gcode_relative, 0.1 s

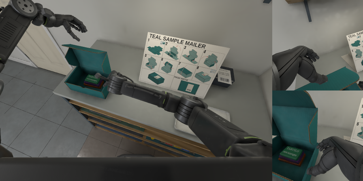R 526 157 122, 17 59 -79, 94 -34 -5, 62, tips 12 2 105, 18 76 105, 3 77 105, -10 77 102, -24 78 91. L 651 260 315, -7 -50 -86, -95 29 -9, 54, tips 13 -6 105, 17 -73 106, 3 -73 105, -10 -73 102, -23 -75 92. Base. Head 0 57. Camera 124 2 647, 54 0 -84, 0 -100 0

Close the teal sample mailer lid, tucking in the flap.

T1 G91 G1 X0.6 Y2.6 Z-4.9 A0.0 B0.0 C0.0 S61.4
T2 G91 G1 X0.4 Y0.1 Z-3.6 A0.0 B0.0 C0.0 S54.1
